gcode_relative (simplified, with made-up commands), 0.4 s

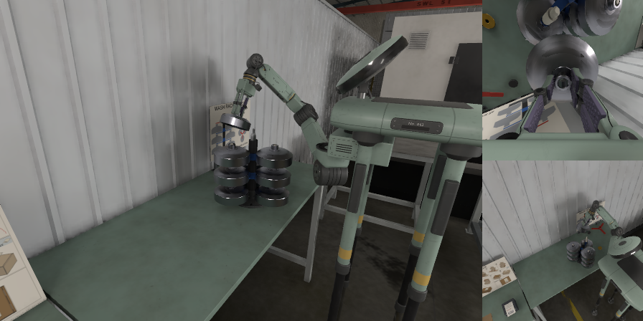R 689 -37 362, 10 40 -91, 20 89 41, 28. Base. Camera 18 1050 568, 49 -81 -33, -85 -52 2

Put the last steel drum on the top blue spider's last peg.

G91 G1 X-73.6 Y10.6 Z-0.7 A0.0 B0.0 C8.9 S15.2
